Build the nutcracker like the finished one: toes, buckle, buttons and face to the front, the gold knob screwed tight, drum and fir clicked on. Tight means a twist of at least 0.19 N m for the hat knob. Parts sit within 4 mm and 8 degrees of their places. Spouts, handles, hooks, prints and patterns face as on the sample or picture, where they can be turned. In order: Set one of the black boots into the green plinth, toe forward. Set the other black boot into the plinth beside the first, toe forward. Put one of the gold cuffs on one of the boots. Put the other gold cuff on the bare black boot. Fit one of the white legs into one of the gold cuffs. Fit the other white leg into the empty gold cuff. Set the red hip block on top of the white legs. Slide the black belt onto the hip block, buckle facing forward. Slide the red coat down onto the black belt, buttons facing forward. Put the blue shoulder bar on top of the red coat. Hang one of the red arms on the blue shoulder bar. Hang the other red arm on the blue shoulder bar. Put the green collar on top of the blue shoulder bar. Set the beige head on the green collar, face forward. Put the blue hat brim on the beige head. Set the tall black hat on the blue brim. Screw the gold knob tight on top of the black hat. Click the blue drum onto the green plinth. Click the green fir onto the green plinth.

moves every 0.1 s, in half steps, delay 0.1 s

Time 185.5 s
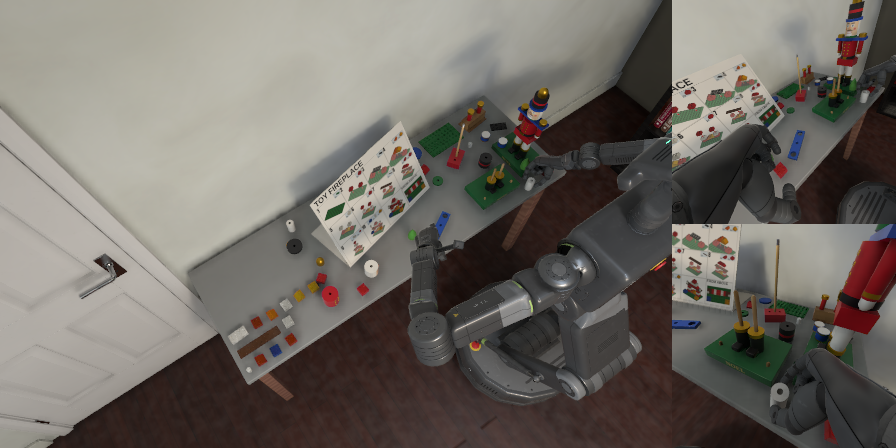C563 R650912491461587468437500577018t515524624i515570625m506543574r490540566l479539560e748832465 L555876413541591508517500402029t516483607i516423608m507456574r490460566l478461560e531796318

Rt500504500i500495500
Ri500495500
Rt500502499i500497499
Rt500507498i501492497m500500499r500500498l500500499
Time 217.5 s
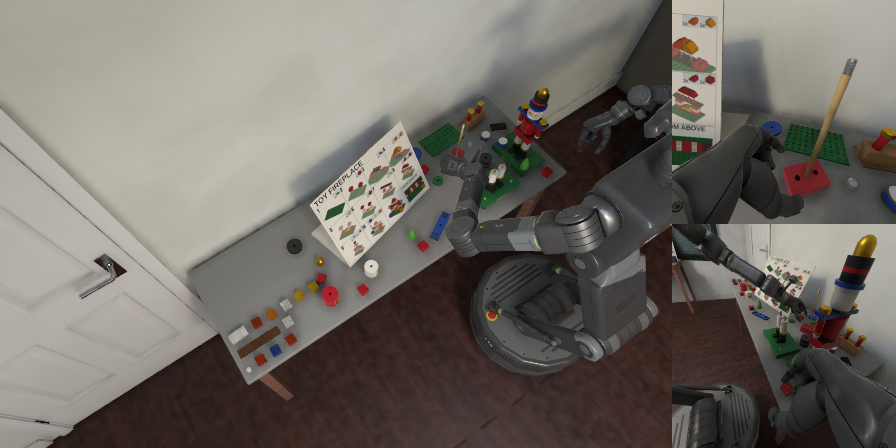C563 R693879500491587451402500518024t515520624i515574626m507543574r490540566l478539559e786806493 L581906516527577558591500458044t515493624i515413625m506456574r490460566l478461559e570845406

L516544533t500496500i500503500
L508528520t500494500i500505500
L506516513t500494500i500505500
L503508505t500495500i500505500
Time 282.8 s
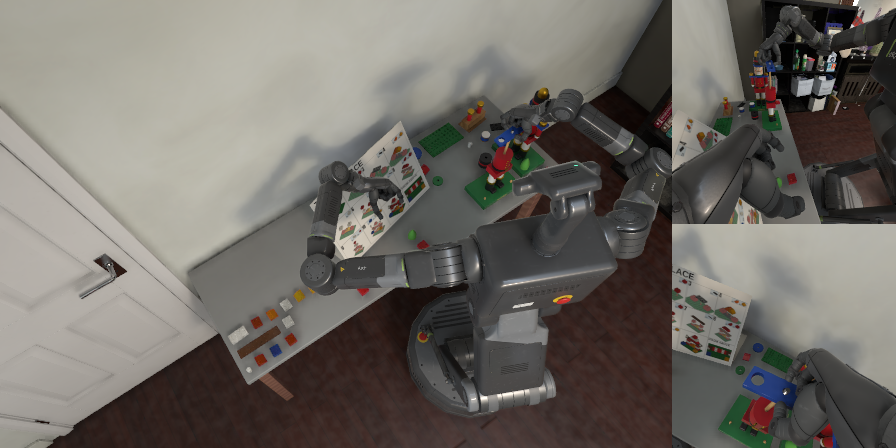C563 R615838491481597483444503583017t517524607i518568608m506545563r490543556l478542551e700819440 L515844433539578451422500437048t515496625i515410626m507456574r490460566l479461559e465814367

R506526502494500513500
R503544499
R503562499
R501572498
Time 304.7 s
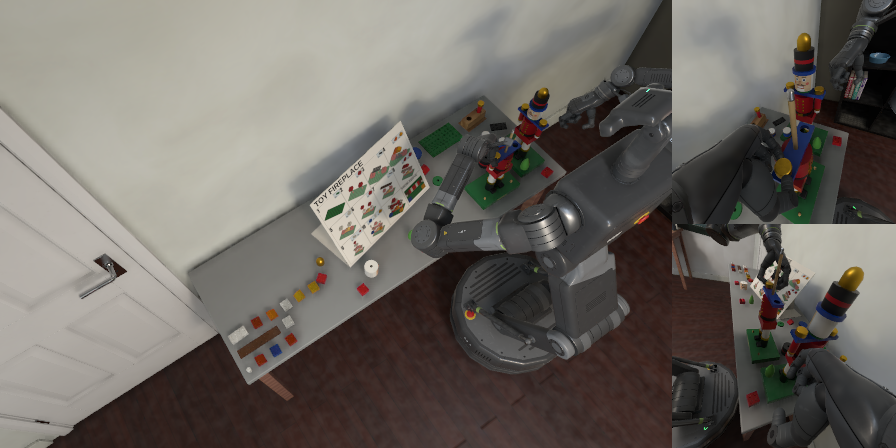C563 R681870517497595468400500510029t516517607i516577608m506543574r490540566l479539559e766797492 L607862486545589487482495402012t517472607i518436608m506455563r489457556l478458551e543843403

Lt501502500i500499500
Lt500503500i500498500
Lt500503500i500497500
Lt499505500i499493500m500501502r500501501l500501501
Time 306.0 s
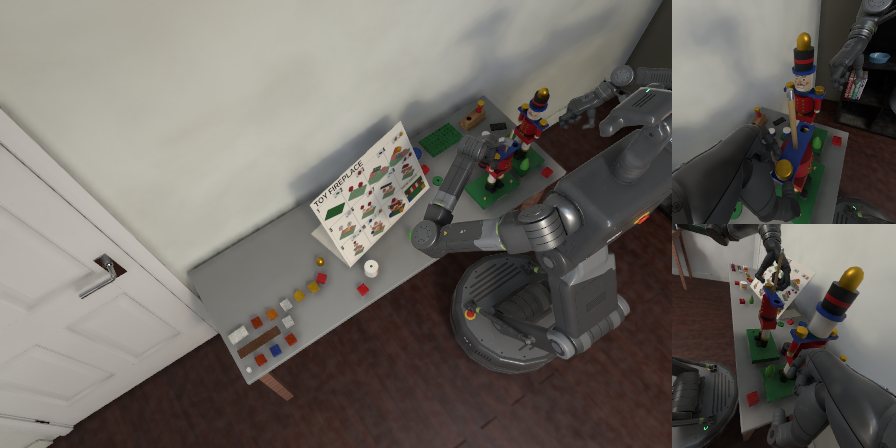C563 R681870517497595468400500510029t516517607i516577608m506543574r490540566l479539559e766797492 L607862486545589487482495402024t516480606i516426608m506456574r490460566l478461559e543843403

R497498501
R493498515500504500500
R487496538499512502500
R479494565497520503500
R468492589496526505500e473552525
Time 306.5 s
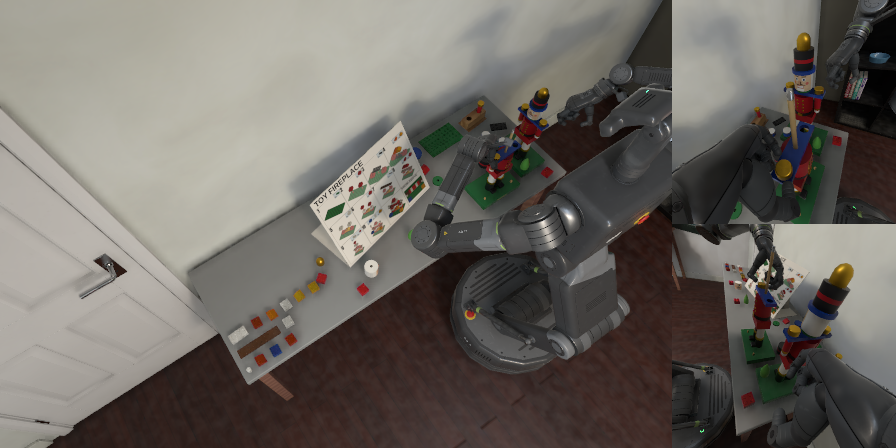C563 R679870521495594467401500515029t516517607i516577608m506543574r490540566l479539559e765799493 L607862486545589487482495402024t516480606i516426608m506456574r490460566l478461560e543843403

R459488604494530504500e462560532
R450480614492534506500e448560542
R441474613487534506500e436556548
R436468605485532506500e428544552
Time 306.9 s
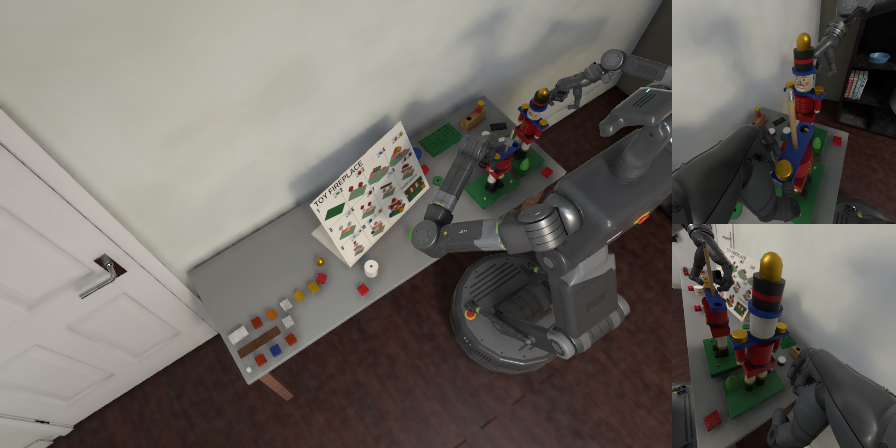C563 R671867542484592464406497535029t516517607i516577608m506543574r490540566l479539559e758811499 L607862486544589487482495402024t516480606i516426608m506456574r490460566l478461560e543843403

R436464592486528504500e426532551
R440464573489524503500
R450468555491518503500
R465476535493512502500
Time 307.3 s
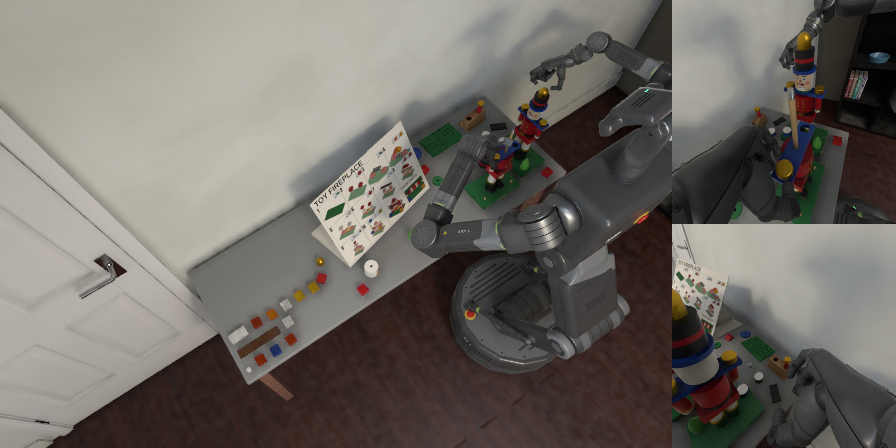C563 R658861559475588459414499551029t516517607i516577608m506543574r490540566l479539559e744818509 L607863486545589487482495402024t516480606i516426608m506456574r490460566l478461560e543843403

R482486517
hold
hold
hold
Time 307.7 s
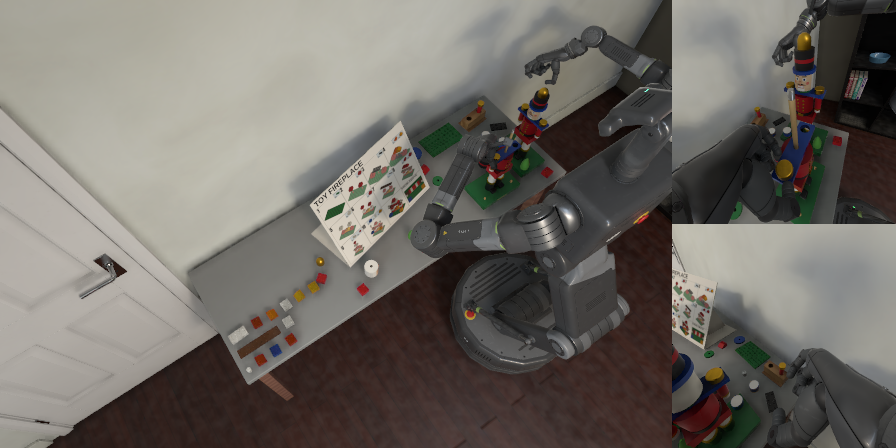C563 R655859563473586458416500554029t516517607i516577608m506543574r490540566l479539559e738819512 L607862486545589487482495402024t516480606i516426608m506456574r490460566l478461560e543843403

R473520510500512500500 L480484483
R445546526500522500500t501503500i500497500 L456470468
R424566534500530500500t500503499i500498499 L428468449501502498500
R418568538503532499500t500506499i500495499m500500498r500501498l500500499 L413480439
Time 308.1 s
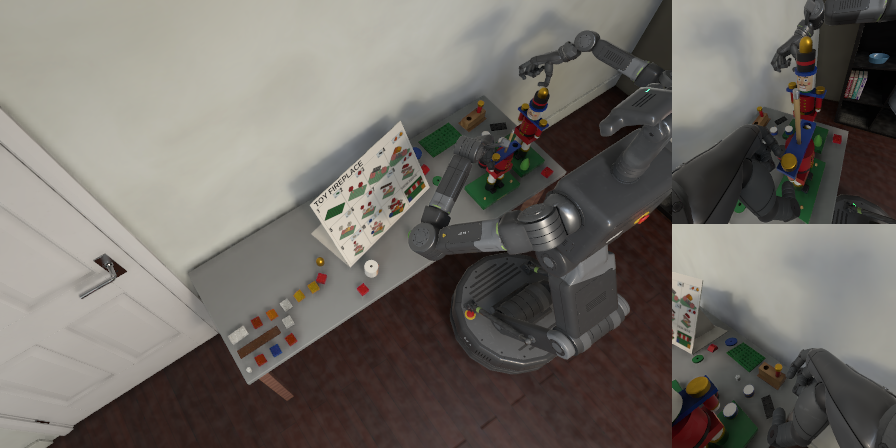C563 R648865566469586460421500562027t516518607i516576608m506543574r490540566l479539559e735821513 L602859482544589487482495402024t516480606i516426608m506456574r490460566l478461560e541841400

R416572537503534499500t500501500i500499500m500500499r500501500l500500501 L405490431501504498500
R418570538502534501500t500503499i500496499m500500498r500500499l500500499e426528513 L405492431
R422570537502534501500t501499500i500501500m500500501r500500501l500500501 L407492431503504499500
R427566537502532501500t500499500 L405492431
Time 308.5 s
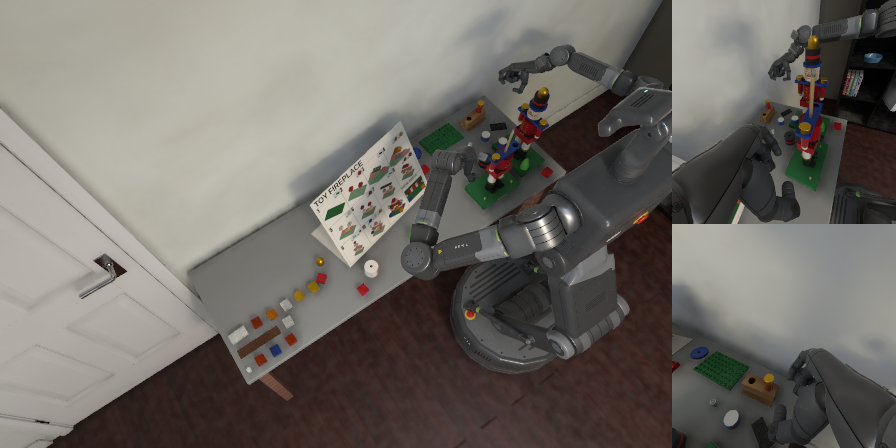C563 R632879574461586468437500577022t516522606i517572607m506544573r490540565l479539559e722828515 L584857469545588487480496402024t516480606i516426608m506456574r490460566l478461560e534833382

R437554530503526499500i500502501r500500501 L407488431502504501500
R453540522503520499500 L409484430502506501500
R475520513 L416486430503510499500
R492508504502506501500 L423490432504514499500
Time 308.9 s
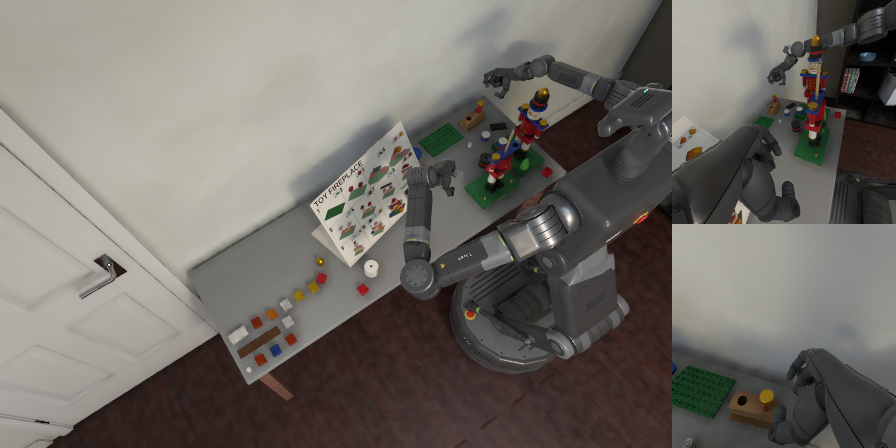C563 R620889580457587475450500587024t516520606i517574608m506544574r490540566l478539560e708832516 L566855456545588487477498403024t516480606i516426608m506456574r490460566l478461560e531821364

L439494444504512499500
L453496457502510501500
R502500501 L475498475
L491498491500502500500
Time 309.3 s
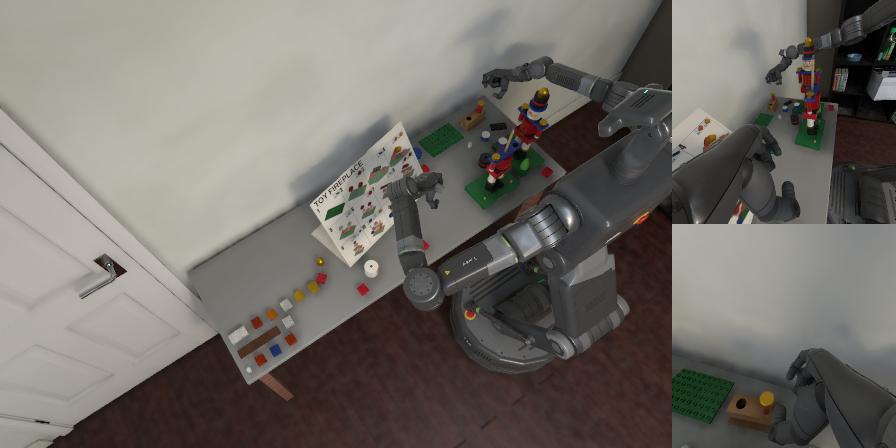C563 R620889580456587476451499587024t516520606i517574608m506544574r490540566l478539560e706832516 L554854445544589486470500405024t516480606i516426608m506456574r490460566l478461560e532811353

hold
hold
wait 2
L505498497
R504498499 L507500498
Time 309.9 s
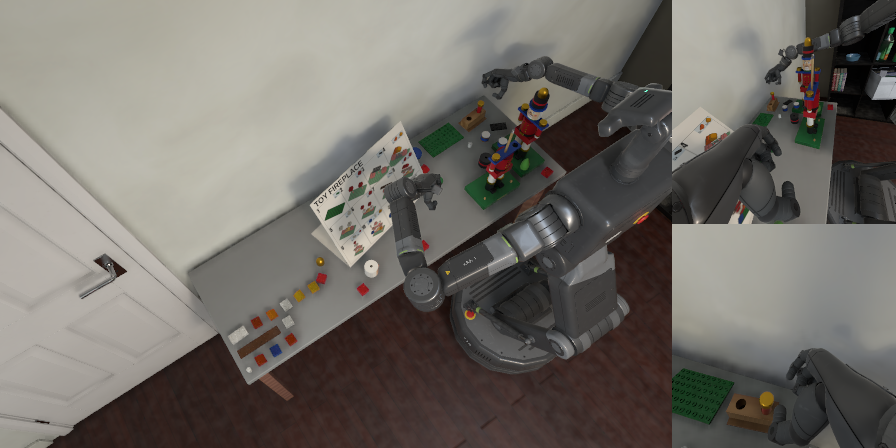C563 R619890580456587476451499587024t516520606i517574608m506544574r490540566l478539560e706832516 L553854445544589486470500405024t516480606i516426608m506456574r490460566l478461560e532811353

hold
R504498499
hold
hold
hold
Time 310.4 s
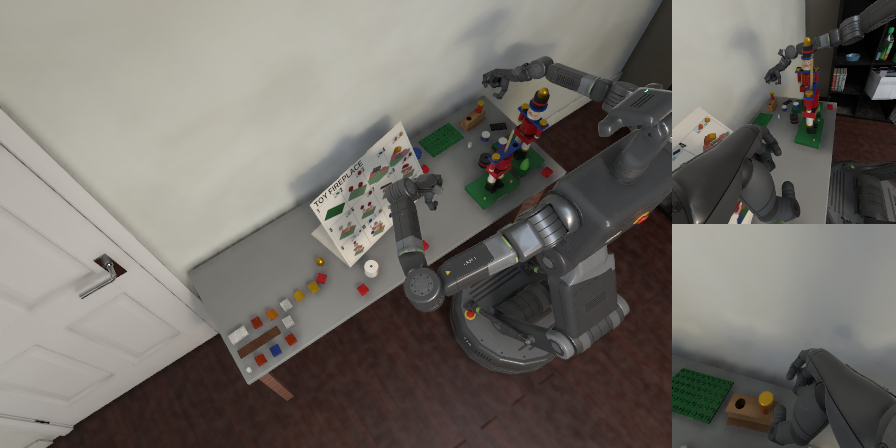C563 R620890580456587476451499587024t516520606i517574608m506544574r490540566l478539560e706832516 L554854445544589486470500405024t516480606i516426608m506456574r490460566l478461560e532811353

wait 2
R487528494
R473558487498500499500
R468568481
R475548487t501503500i500497500
R486530491t501505500i500495500
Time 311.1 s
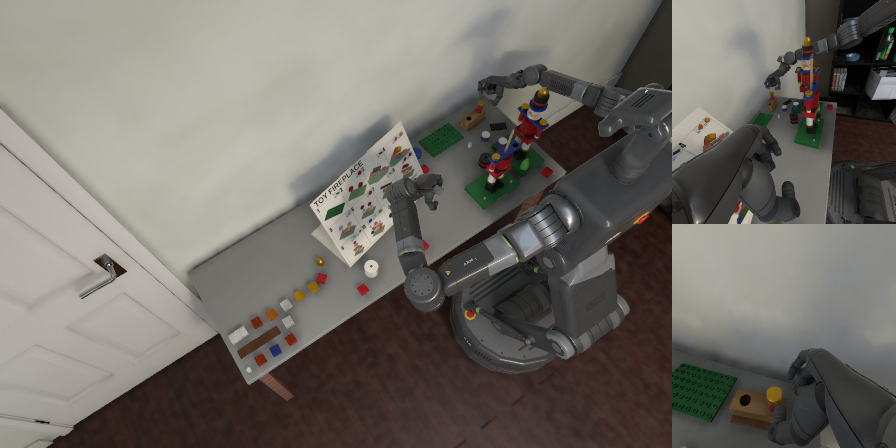C563 R616898578457587475451501587024t516520606i517574608m506544574r490540566l478539560e699836514 L554854445544589486470500405024t516480606i516426608m506456574r490460566l478461560e532811353

R492520493
R497510497i500495500
R497504497t500502500i501495500
Ri501495500
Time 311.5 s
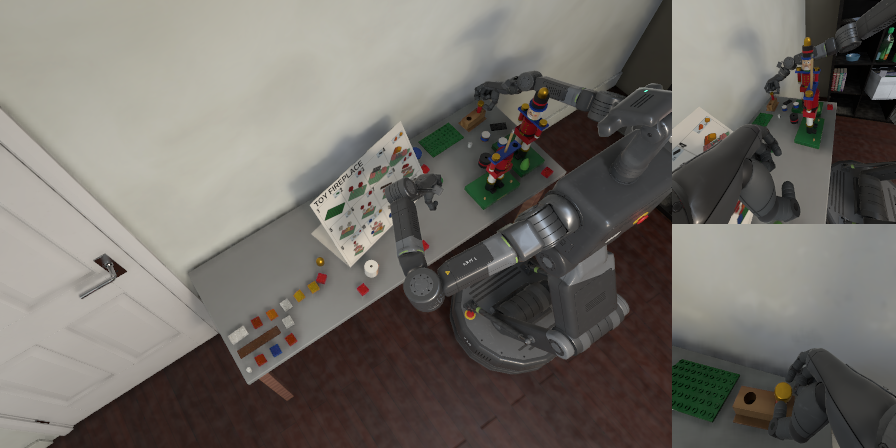C563 R613903577457587475451500587017t517525606i517569608m506544574r490540566l478539560e695838512 L554854445544589486470500405024t516480606i516426608m506456574r490460566l478461560e532810353

Rt500502500i501495500
Rt500503500i500495500
Rt500501500i500499500
Rt500501499i500498498r500500499l501500499
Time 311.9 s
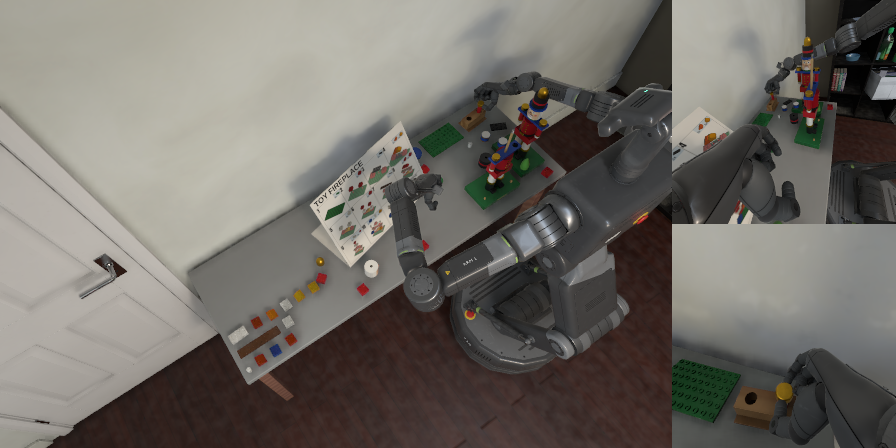C563 R613904577457587475451500587012t517526606i518564608m506544574r490540566l478539560e695838512 L554854445544589486470500405024t516480606i516426608m506456574r490460566l478461560e532811353

Rt501504498i501495497m500500497r500500497l501500497
Rt500506498i501493497
Rt500506498m500500497r500500497
Rt500507497i501492497m500500497r500500497l501500497
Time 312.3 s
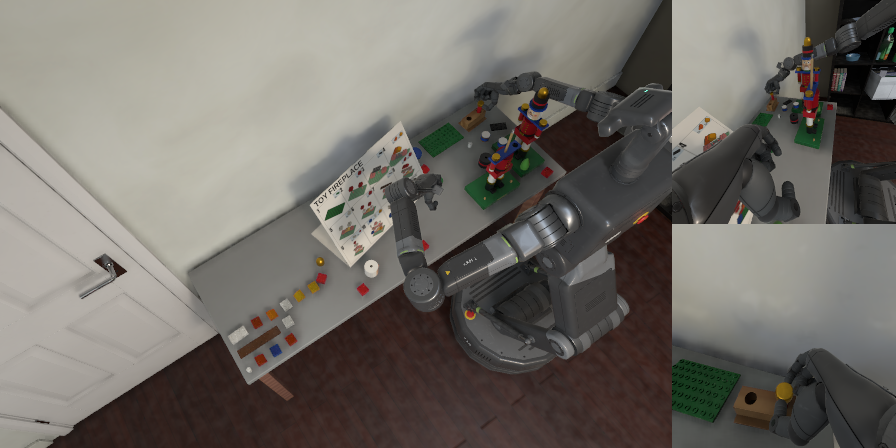C563 R613904577457587475451500587012t518527607i518564608m506544572r490540564l479539558e695838512 L554854445544589486470500405024t516480606i516426608m506456574r490460566l478461560e532811353

Rm500500497
Rm500500497r500500497
Rm500500497r500500497l500500498
hold
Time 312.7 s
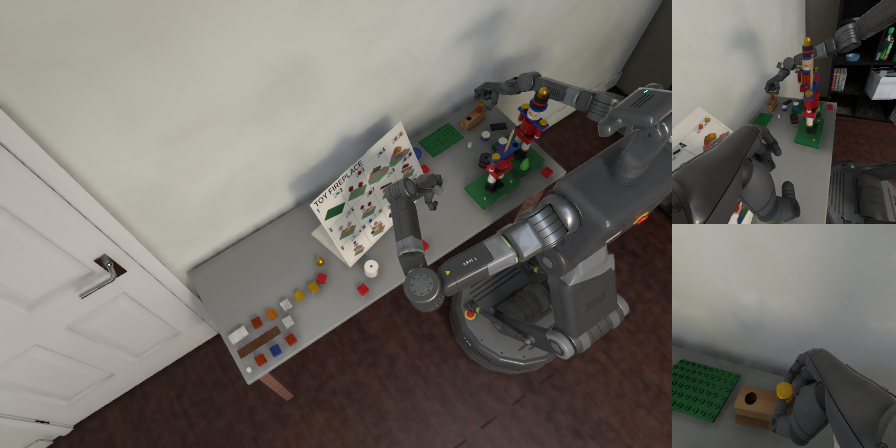C563 R613904577457587475451500587012t518528607i517565608m506544568r490540560l479539555e695838512 L554854445544589486470500405024t516480606i516426608m506456574r490460566l478461560e532811353

Rm500500497r500501497l500501498
R503496499
R503486499m500500497l500501499
R503474499
R502452501i502491496m500501498r499501499l500501499
